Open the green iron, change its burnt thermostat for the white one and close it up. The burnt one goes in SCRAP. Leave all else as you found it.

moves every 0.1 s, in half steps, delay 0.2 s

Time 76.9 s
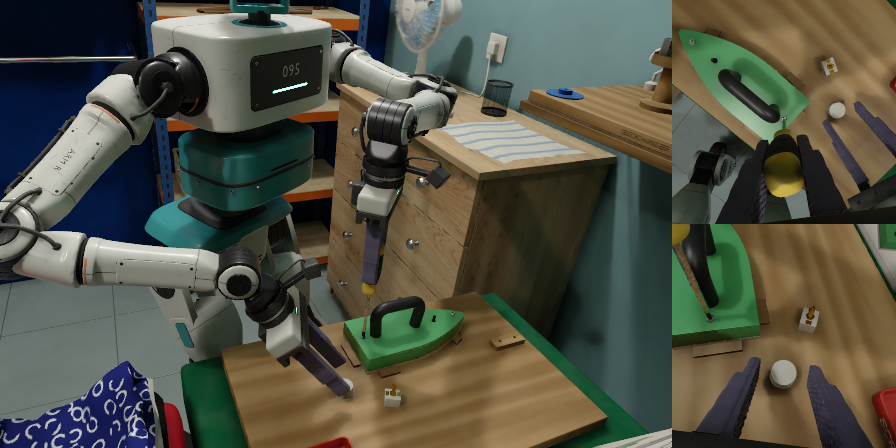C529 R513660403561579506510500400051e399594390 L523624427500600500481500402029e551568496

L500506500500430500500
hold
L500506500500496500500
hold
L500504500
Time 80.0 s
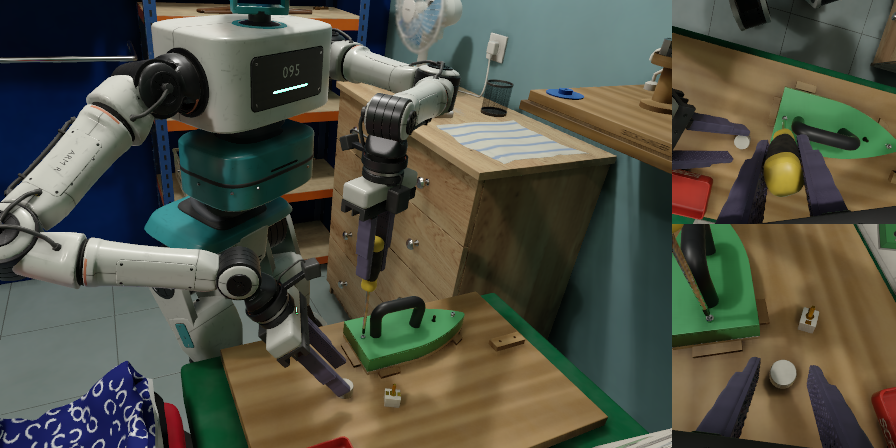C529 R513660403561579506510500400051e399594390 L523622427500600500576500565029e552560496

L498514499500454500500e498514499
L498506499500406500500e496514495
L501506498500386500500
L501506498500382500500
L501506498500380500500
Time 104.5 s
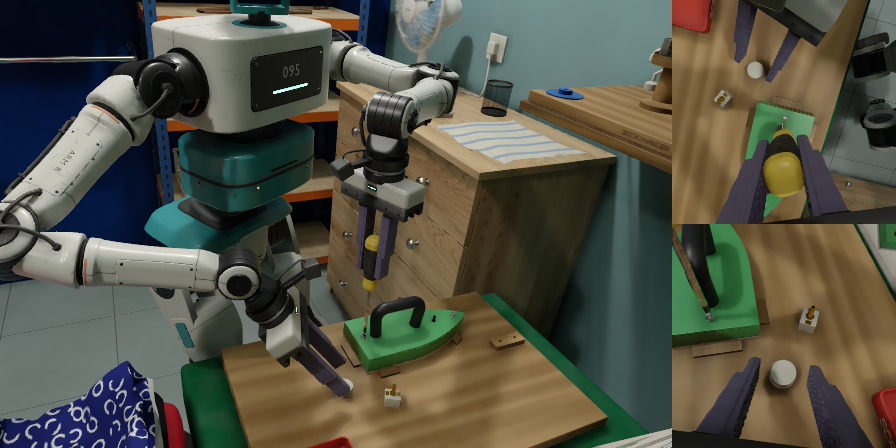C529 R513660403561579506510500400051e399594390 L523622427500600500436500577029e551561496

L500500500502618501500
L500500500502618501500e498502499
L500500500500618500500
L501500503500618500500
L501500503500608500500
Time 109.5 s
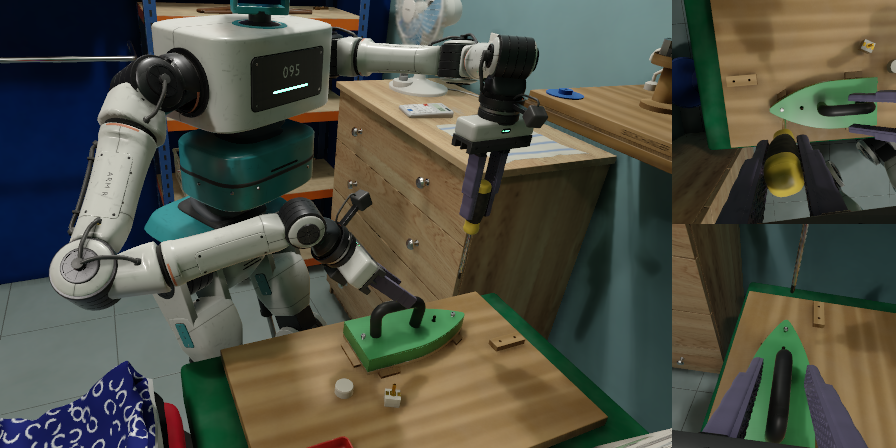C529 R540638434569566529539500408045e422607393 L568602446500600500410500457029e567551519

L498500499
hold
hold
hold
hold
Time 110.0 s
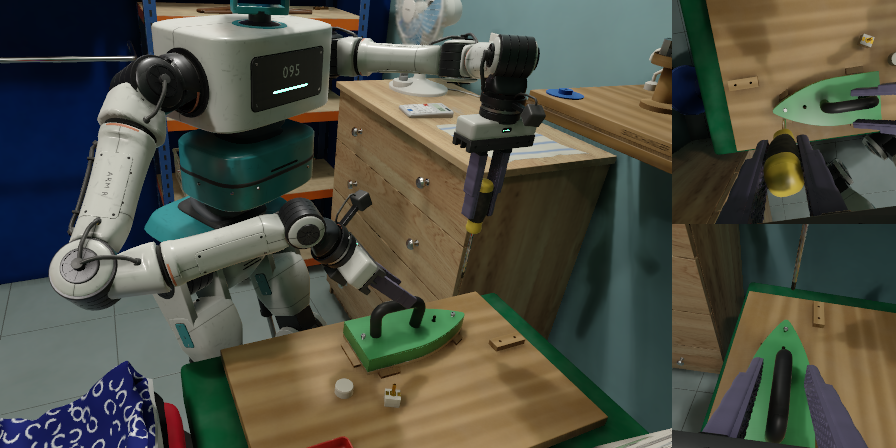C529 R540638434569566529539500408045e422607393 L569602447500600500408500461029e568551520

R498500499
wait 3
R503506502500498500500
R508514505
R518526509
R524536511
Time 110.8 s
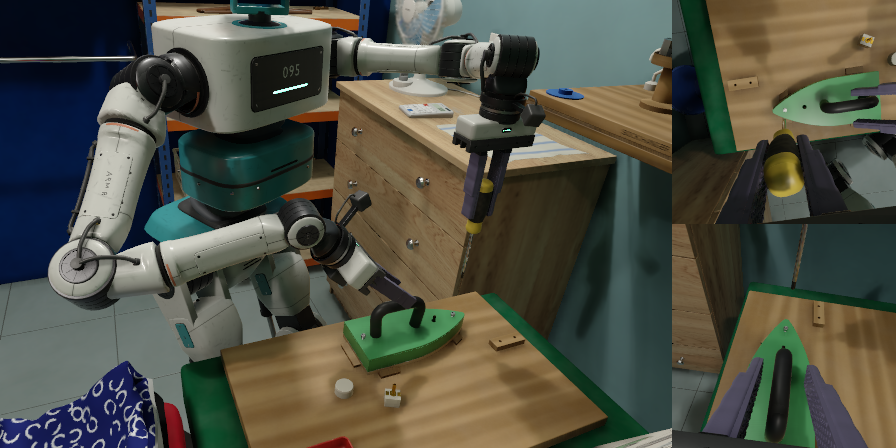C529 R540638434569566530540500408045e422607393 L569602447500600500408500460029e568551520

R527534510
R521528508500500500460
R513518506500500500460
R505508503500500500460
hold
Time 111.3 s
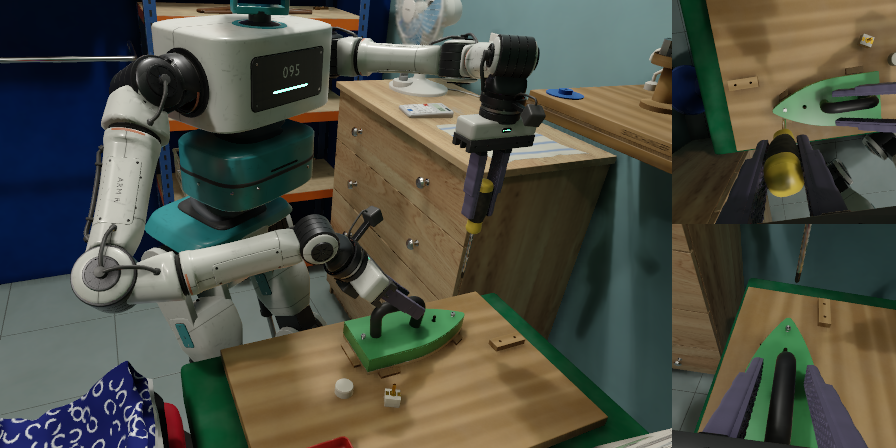C529 R546646437569566530540500409045e427611396 L569602447500600500408500460029e568551520

R498500499500500500476
hold
hold
R500486500
R500466500
R503436499
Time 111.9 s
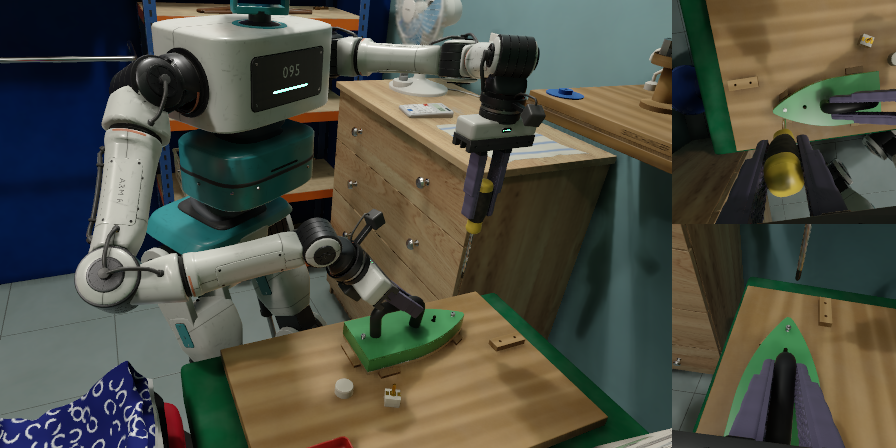C529 R546647437569566530540500409021e428612397 L569602447500600500408500460029e568551520

R505422496
R518438483
R536468466
R559502445
R575528427
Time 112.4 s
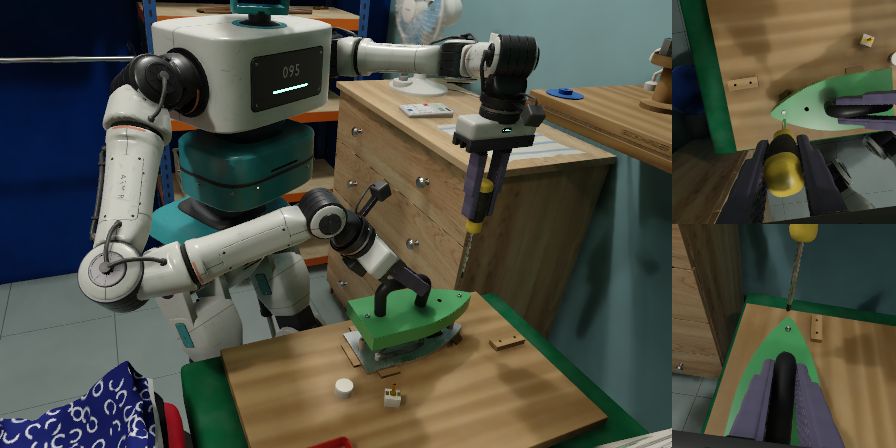C529 R548633436568566530540500408021e432608393 L569602447500600500408500460029e568551520

R582542420
R579544420
R573540426498504499500
R562532435
R540520459
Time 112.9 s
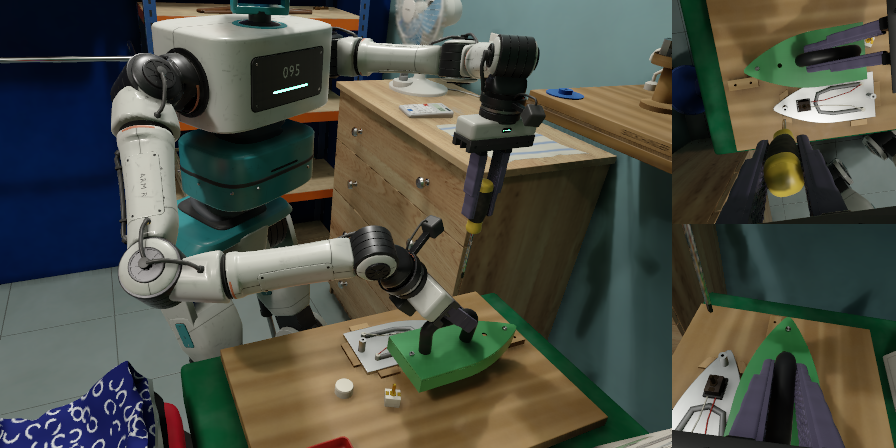C529 R567640417568566532541501409021e447605395 L569602446501600500408500460029e568551520

R519510481
hold
R501500498 L500502500
L500516500
L498534499
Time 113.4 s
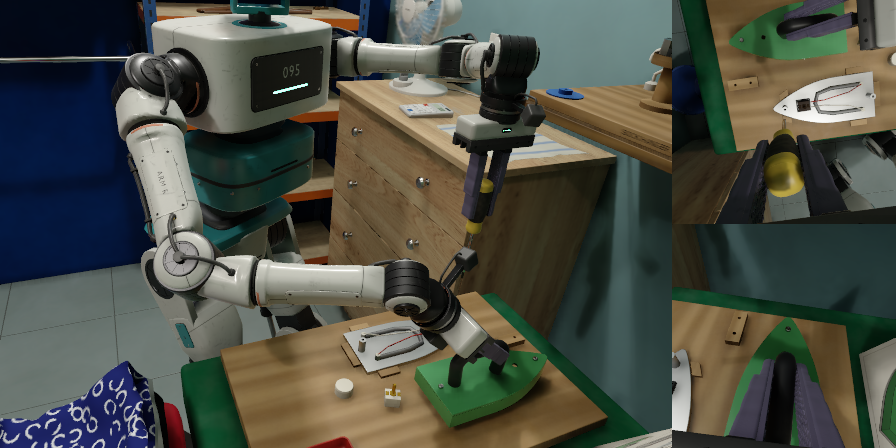C529 R577645408569566530540500408021e456604397 L569602446500600500408500460029e568551520

R500498500 L498560499501502503500
L498578499
L500564500
L500536500
L500514500
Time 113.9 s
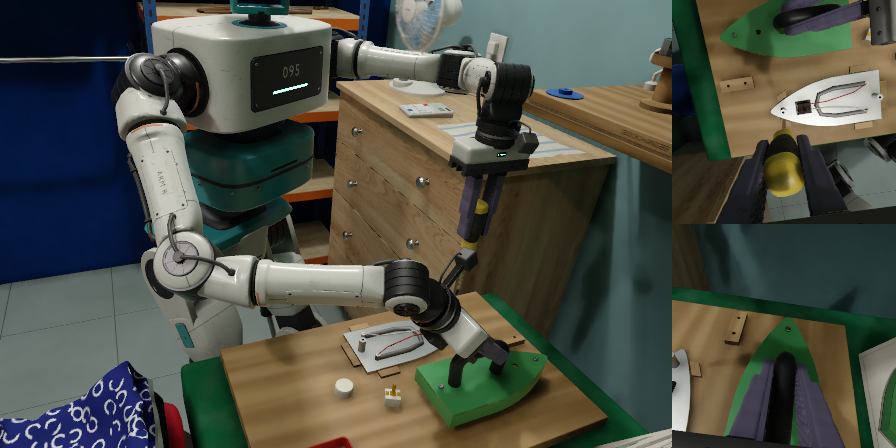C529 R577645408569566530540500408021e456604397 L568614446499600500408499461029e568557520

hold
hold
hold
R499502502 L500500500
R499508502501498498500 L500504500499500497500
R499516502 L500516500
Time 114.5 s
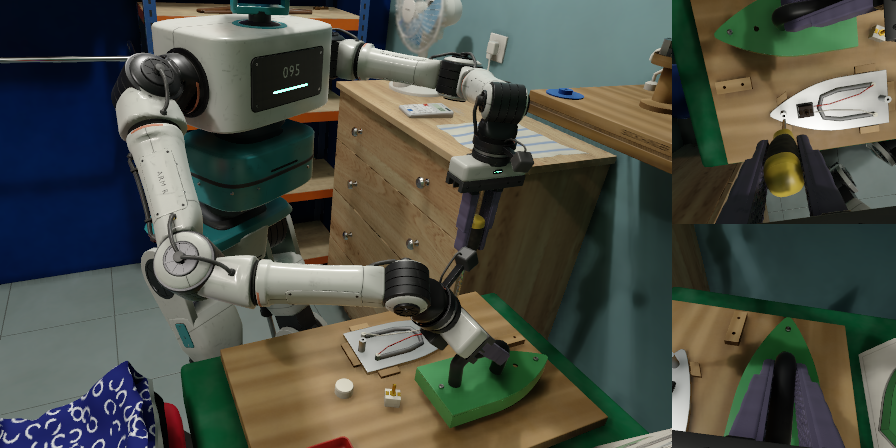C529 R577645408569566530540500408021e456604397 L569619446499600500408499461029e569560521

R500520500500500500524 L499526502
R500516500 L499524502
R500510500 L500518500
R500504500 L500518500
L500520500
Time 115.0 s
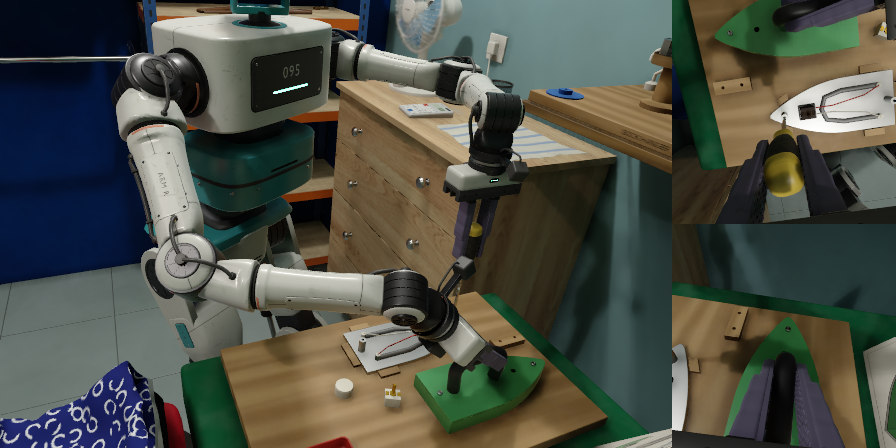C529 R577649408569566530540500408021e456605398 L569624446500600500408500461029e569562521

L500512500
hold
hold
R500502500
R498500499
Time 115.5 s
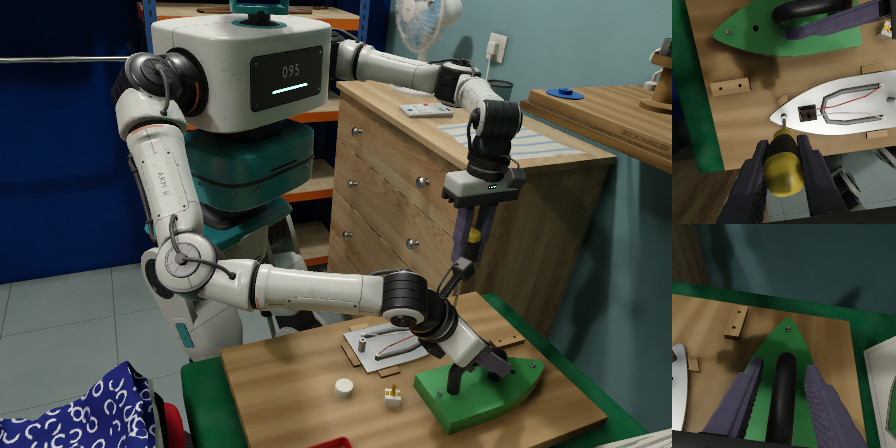C529 R577650408569566530540500408045e456605399 L568626446500600500408500461029e569563521

R492488495
R481474493
R469456497
R460444510500500500496
R460446541
R464462572
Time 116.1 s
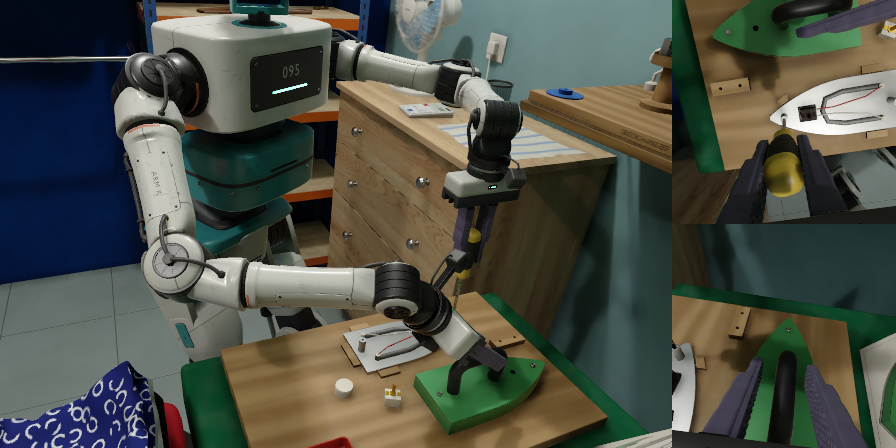C529 R573644407569566530540500408045e452604395 L568626446500600500408500461029e569563521

R466492590503498499500
R468524596
R469560594501500498500
R469582589501500498500
R475576569
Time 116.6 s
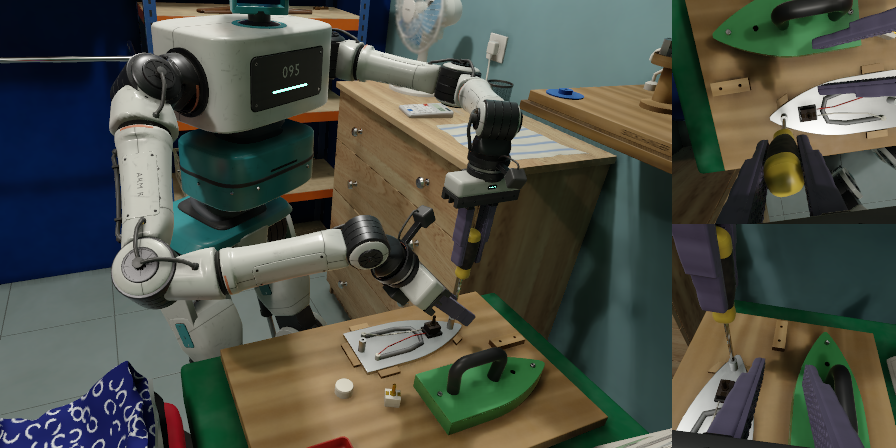C529 R562638426570565530540500408041e442607394 L568626446500600500408500461029e569563521

R485554545
R493528522
R498510506
hold
hold
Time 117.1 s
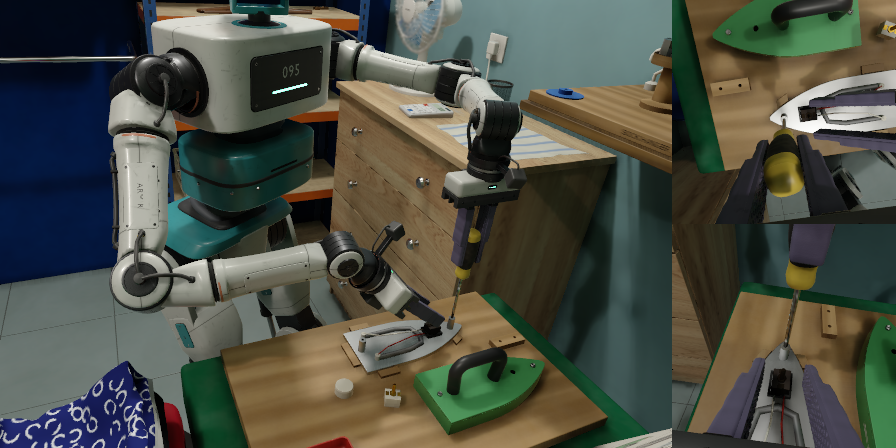C529 R557654442570564530540500408041e437616402 L568626446500600500408500461029e569563521

R503506499
R506512502501500498500
R510520504
R511528505
R510528504
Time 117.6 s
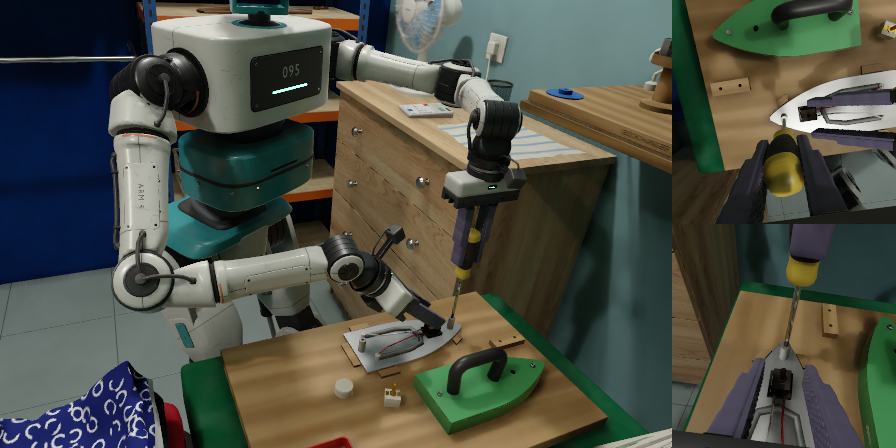C529 R558656442571564531540500408041e437616402 L568626446500600500408500461029e569563521

R508524503500500500460
R506514502
R504506500
hold
hold
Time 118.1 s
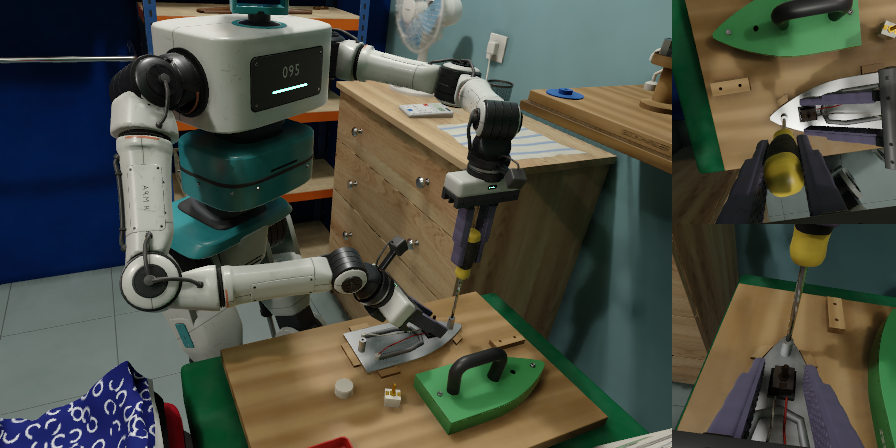C529 R560662443571564531540500408035e439618405 L568626446500600500408500461029e569563521

hold
R500484500
R499466497
R492444486500504500500
R480444468500508500500
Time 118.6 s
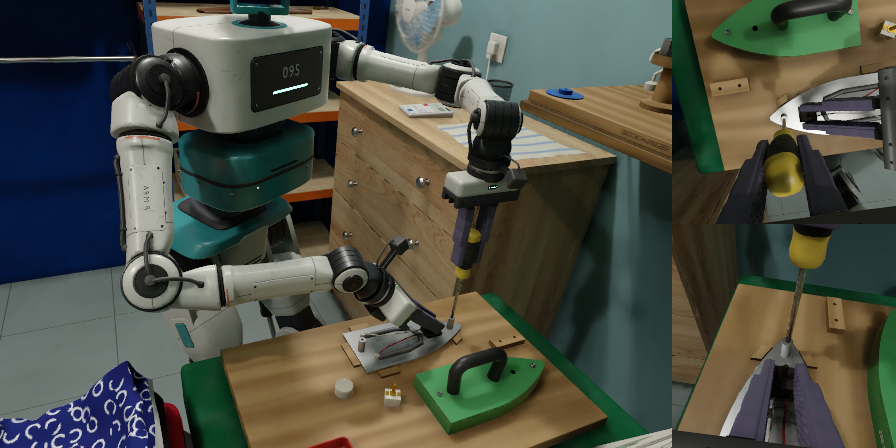C529 R560660443571564531540500408021e439618405 L568626446500600500408500461029e569563521

R463458439500516500500
R445478411500524500500
R437488398500526500500
R435488394500528500500
R433490393500528500500
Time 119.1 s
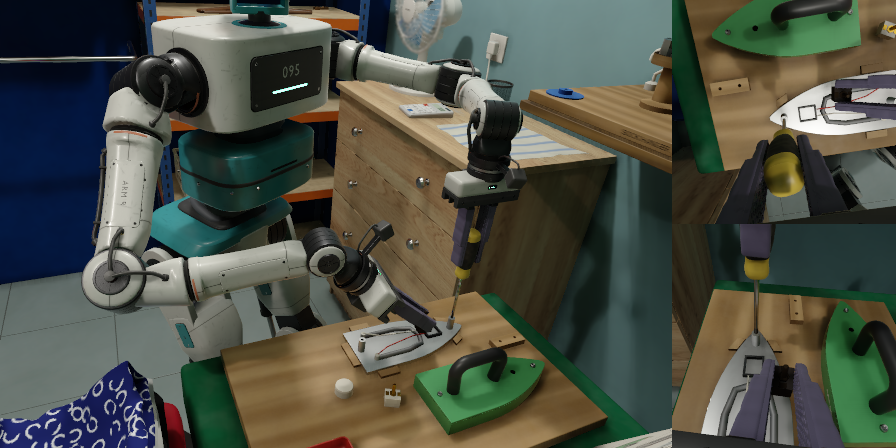C529 R550649427574564520526500403021e429614399 L568626446500600500408500461029e569563521

R433496393500528500500
R434502391500528500500
R433508393499528502500
R433514393499530502500
R431518392500530500500
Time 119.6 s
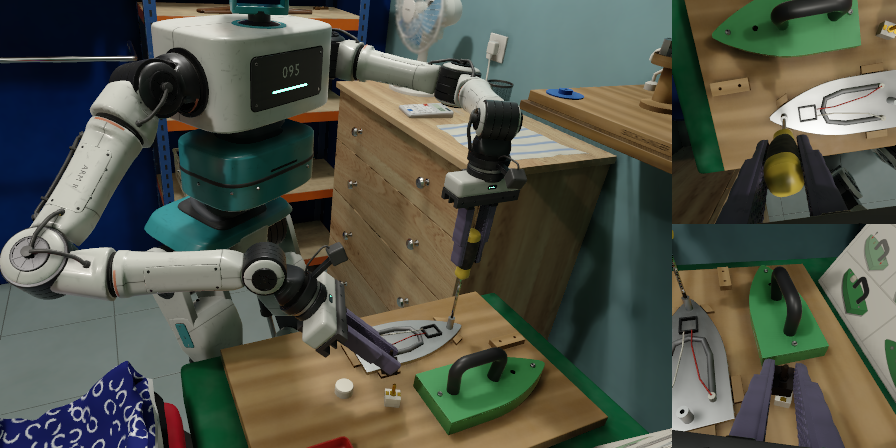C529 R531647398577564500500500400021e406604394 L568626446500600500408500461029e569563521

R431522392500528500500e449454498
R432522395499528502500e459458498
R442518409499524502500
R457514430500518500500
R475508461500512500500
